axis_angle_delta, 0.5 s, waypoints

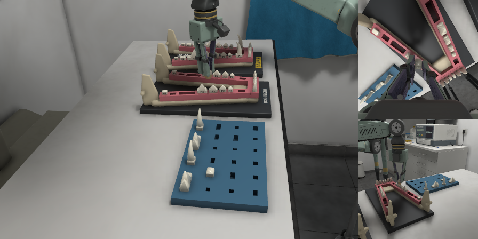R 686 0 129, -1 1 -100, -70 -71 0, 16. Camera 599 960 538, 16 -84 -52, -99 -15 -7

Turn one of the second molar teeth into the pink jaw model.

position: 8.7 -10.0 -0.8; rotation: -0.01 -0.02 1.00 29.2; gripper: 1.1
